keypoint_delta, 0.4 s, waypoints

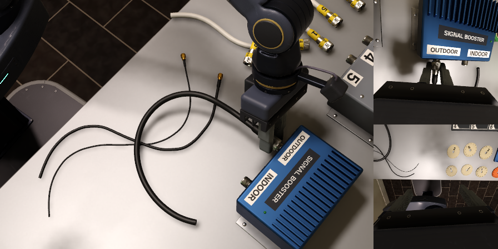R -390 477 106, 0 100 0, -59 0 -81, 110. L 71 736 272, -1 92 -40, -63 -32 -71, 19. Camera 780, -8 92 38, 100 9 0

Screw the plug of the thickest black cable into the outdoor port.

R500500500501500500501500500 L465498460580524590558494564
